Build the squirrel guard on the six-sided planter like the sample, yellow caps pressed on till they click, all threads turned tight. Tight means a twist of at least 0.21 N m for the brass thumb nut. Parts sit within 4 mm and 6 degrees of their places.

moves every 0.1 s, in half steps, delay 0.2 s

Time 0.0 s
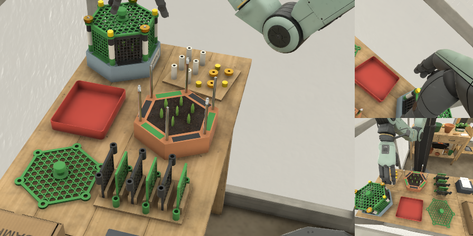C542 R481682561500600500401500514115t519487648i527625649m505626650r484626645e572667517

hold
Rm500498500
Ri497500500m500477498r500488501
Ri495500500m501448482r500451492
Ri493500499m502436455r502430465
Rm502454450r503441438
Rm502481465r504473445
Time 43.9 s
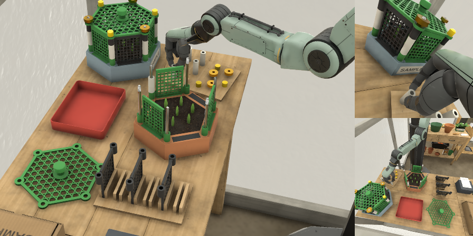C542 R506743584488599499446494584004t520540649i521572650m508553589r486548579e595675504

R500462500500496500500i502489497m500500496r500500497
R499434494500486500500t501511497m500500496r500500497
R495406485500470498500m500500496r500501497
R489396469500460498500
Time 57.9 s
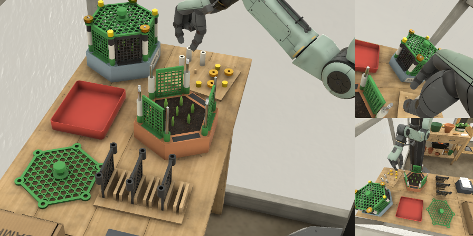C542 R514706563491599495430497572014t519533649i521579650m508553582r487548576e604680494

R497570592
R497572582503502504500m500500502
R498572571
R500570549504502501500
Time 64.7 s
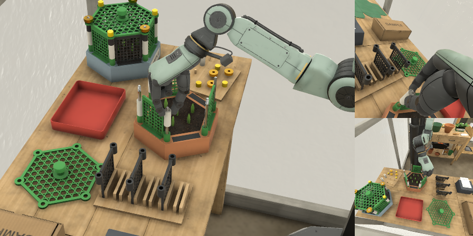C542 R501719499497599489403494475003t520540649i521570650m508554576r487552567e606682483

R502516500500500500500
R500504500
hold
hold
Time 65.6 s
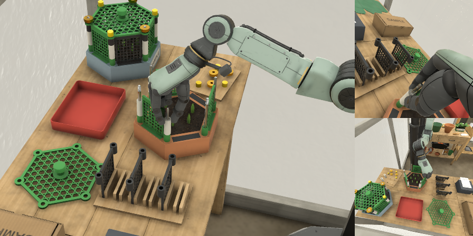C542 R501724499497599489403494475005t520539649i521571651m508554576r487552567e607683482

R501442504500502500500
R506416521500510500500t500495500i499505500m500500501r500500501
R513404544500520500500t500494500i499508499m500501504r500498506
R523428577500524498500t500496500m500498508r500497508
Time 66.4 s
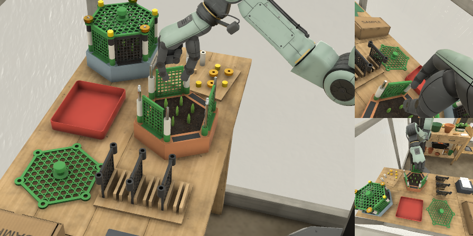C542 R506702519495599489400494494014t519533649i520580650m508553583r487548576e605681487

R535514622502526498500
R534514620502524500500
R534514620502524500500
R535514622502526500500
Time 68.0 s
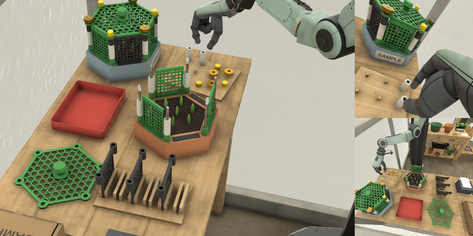C542 R530736603490599494421495561014t519533649i521579650m508553589r487548580e604672517

hold
R500504498
R500514498
R500526498
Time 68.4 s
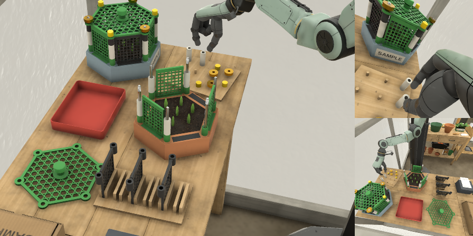C542 R530736603490599495421495561014t519533649i521579650m508553589r487548580e604672517

R500532500
R500532500
R502518498502500500500
hold
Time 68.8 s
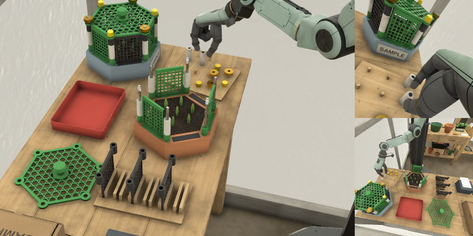C542 R530742603490599494421495561014t519533649i521579650m508553589r487548580e604671517

R500500500
R500500500
Rt500502500i500498500
Rt500505500i500495500
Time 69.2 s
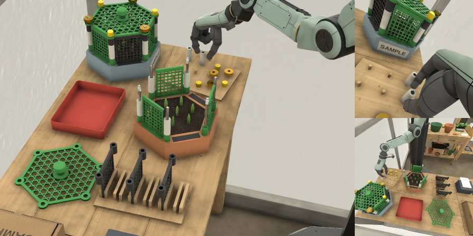C542 R530744603490599495421495561014t519533649i521579650m508553589r487548580e604671517

Rt500505500i500495500
Rt500505500i501494500
Rt500505500i501494500
Rt500505500i501494500
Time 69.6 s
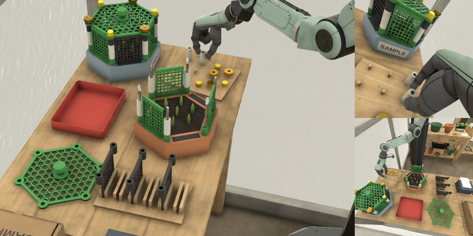C542 R530744603490599495421495561007t520538649i521575650m508553589r487548580e604671517

Rt500503499i500497499
Rt501508497i501493497m500500498r500500498
Rt502512496i502488496m500499496r500500496
Rt502513496i502488496
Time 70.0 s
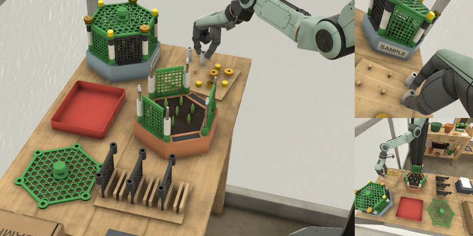C542 R530744603490599495421495561004t519539649i521572651m508553589r487548580e604671517

R500496500i502487496m500500496r500500496
R500474500m500500496r500500497
R499448496m500500496r500500497
R500432478m500500496r500501497
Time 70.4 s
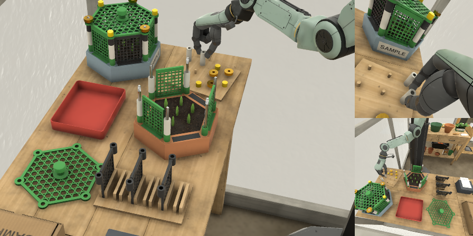C542 R530743603490599495421495561002t519541648i522571650m508552584r487548575e604672517

R501424459
R504428440498498500500i502488496m500500496r500501497
R503438422
R505448406498498500500m500501497r500501497
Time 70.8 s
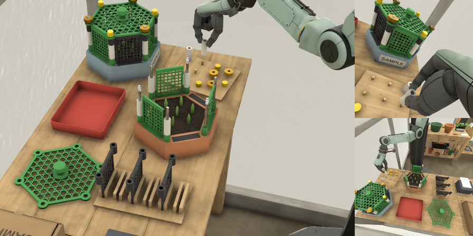C542 R530727596489599496421494561002t519541648i522571650m508552580r487549571e606675512

R505452396
R504452390498496498500
R504452390m500501499r500502499
R504454390
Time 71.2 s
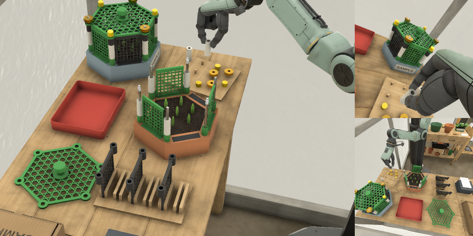C542 R531715575489599496420494560002t519541648i522571650m508553576r487550568e612681497

R504454390498498500500
R504452390
R504452390498496500500
R504462402
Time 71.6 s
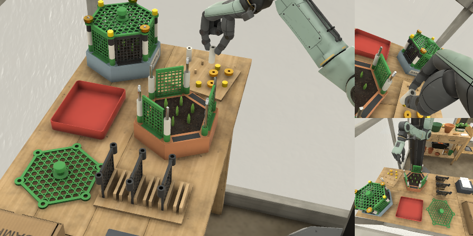C542 R532704551489599496420494559003t519541648i522571650m508554576r487552567e619684484

R502486429498498498500
R501502457t503513496
R499504482
R499502496
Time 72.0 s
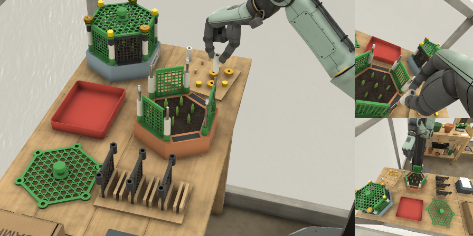C542 R533698532490599496419494558003t519541648i522571650m508554576r487552567e625686475

R500502500
hold
R500504500
R500512500
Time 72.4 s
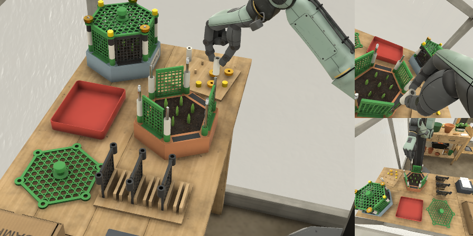C542 R533699531490599495419495558003t520541648i522571650m508554576r487552567e626686474

R500520500502500500500
R500522500
R502520500
hold
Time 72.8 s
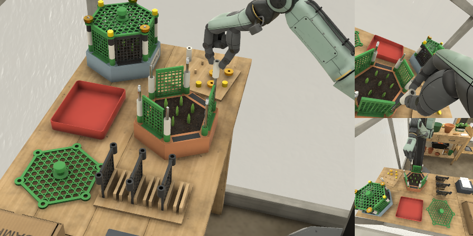C542 R533702531490599495419494558003t520541648i522571650m508554576r487552567e627686474

hold
hold
hold
R500514500
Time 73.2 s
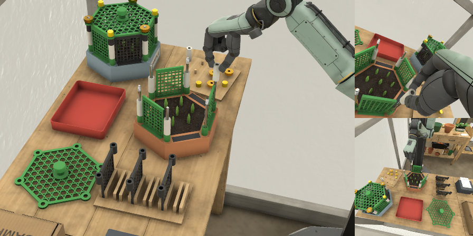C542 R534704531490599496419494558003t520541648i522571650m508554576r487552567e628686473

R498532500
R500548500
R500558500t504512496i501488496
R500560500
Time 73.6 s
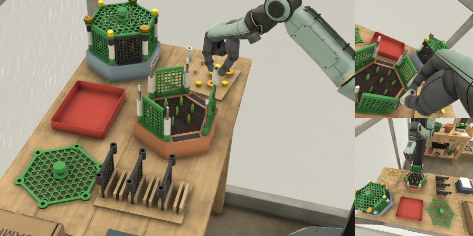C542 R533709531490599496418494558003t520541648i522571650m508554576r487552567e629686472

R500556500
R502546500
R502532500
R500514500
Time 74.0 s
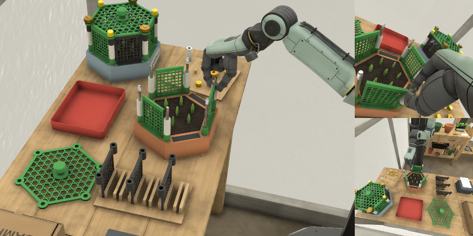C542 R533722531490599495418495558003t521540648i521571650m508554576r487552567e633686470

hold
hold
Rt501513496
hold
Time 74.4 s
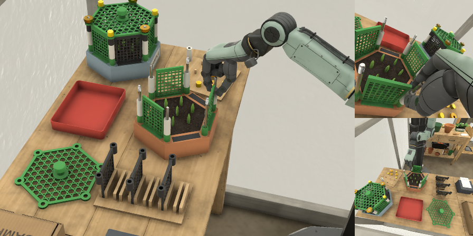C542 R533725531490599496418494558003t521540648i521571650m508554576r487552567e634686469

Rt501506498i501494498
R500502500t501500500i500499500
Rt501499500i500501500
R500498500
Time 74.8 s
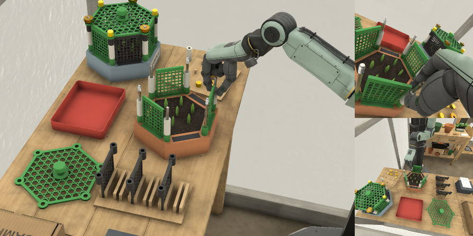C542 R533725531490599496418494558004t520540648i521571650m508554576r487552567e634686469

R500484500t500499500i500501500
R500462500t500499500i500501500
R497438509t500495500i499505500m500500501r500500501
R494416525i499506500m500501504r500498505
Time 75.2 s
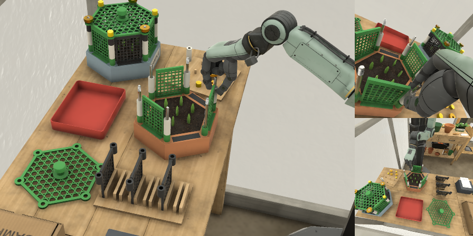C542 R533722531490599496419494558006t521538648i521573650m508554576r487552567e633686469

R490426552t499497500i499504500m500500506r500499506
R484464586m500498509r500499506
R479502607m499499505r500499506
R478526611m499501504r500498505
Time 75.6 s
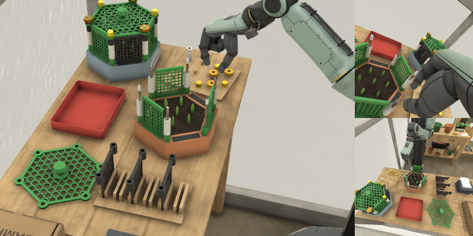C542 R532707540489599496419494558013t521534648i520579650m509554581r487551572e626686475

R479538607m500500503r500498504
R481542603500502500500m500500503r500499503
R483544602m500500502
R481544605m500500502
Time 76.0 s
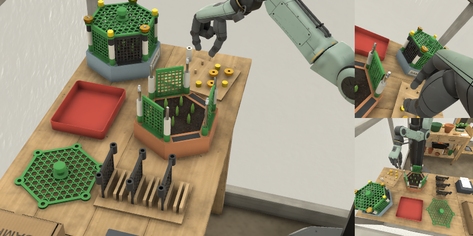C542 R527713564490599494418495558013t520534648i520579650m508553587r487548579e615683489

R481542603
R482540596
R484538588m500499501
R487534579
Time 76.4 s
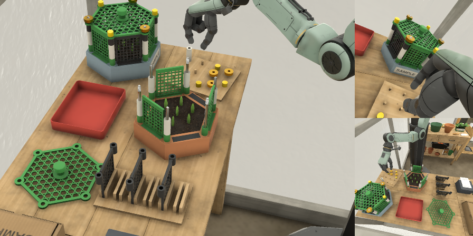C542 R523723587491599494419496558013t520534648i520579650m508553589r487548580e606677505

R486532573
R488534563502502502500
R492540540
R495540521
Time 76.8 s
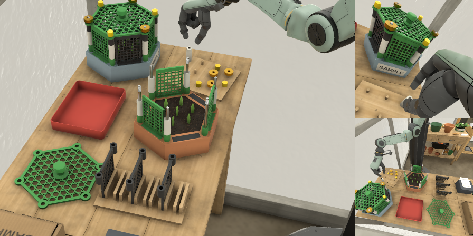C542 R519730604490599494419496558012t520534648i520579650m508552590r487548580e599668520

R497522507
hold
hold
R502516498
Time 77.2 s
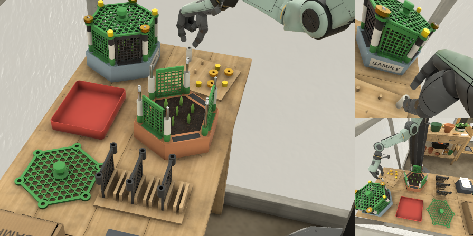C542 R518736609490599494419495558012t520534648i520579650m508552590r487548580e596663527

R502530500
R502534500
R500530500
R502518498
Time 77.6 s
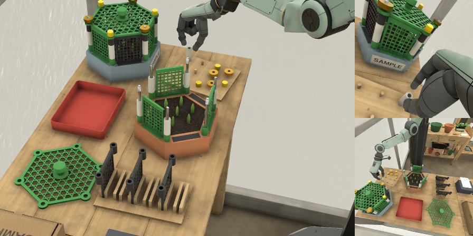C542 R519740608490599495419495558012t520534648i520579650m508552590r487548580e596663527

hold
hold
hold
Rt499501500i500497500
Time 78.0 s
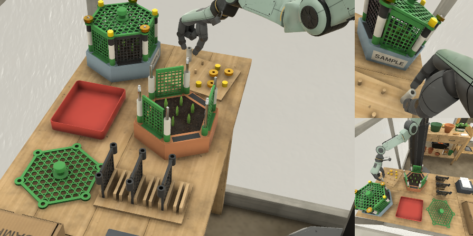C542 R519744608490599495419495558012t520534648i520579650m508552590r487548580e595662528

Rt500504500i501494500
Rt500504500i501494500
Rt500504500i501494500
R500500500t500504500i501494500
Rt500499500i500498499
